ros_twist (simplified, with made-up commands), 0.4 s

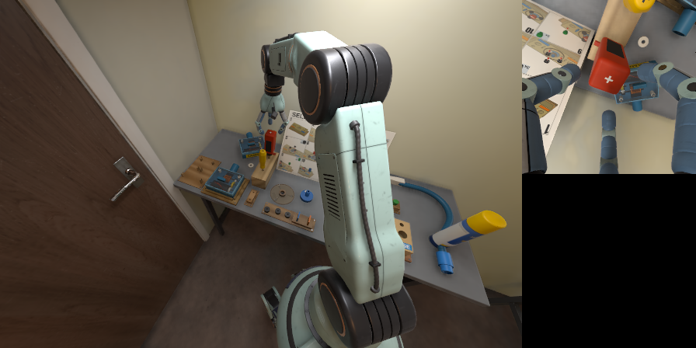R 561 -132 247, 0 0 -100, 82 58 0, 67, tips 0 -42 147, 36 21 147, -36 21 146. Base. Camera 40 176 690, 56 -28 -78, -45 -89 0

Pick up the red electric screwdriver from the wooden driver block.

twist: {linear: {x: -0.005, y: 0.007, z: -0.134}, angular: {x: 0.00, y: 0.00, z: -0.02}}
gripper: {position: 0.067}
thumb: {thumb_x: 0.000, thumb_y: 0.000, thumb_z: 0.000}
index: {index_x: 0.000, index_y: 0.000, index_z: 0.000}
middle: {middle_x: 0.000, middle_y: 0.000, middle_z: 0.000}
cmd_vel: {linear: {x: 0.000, y: 0.000}, angular: {z: 0.000}}
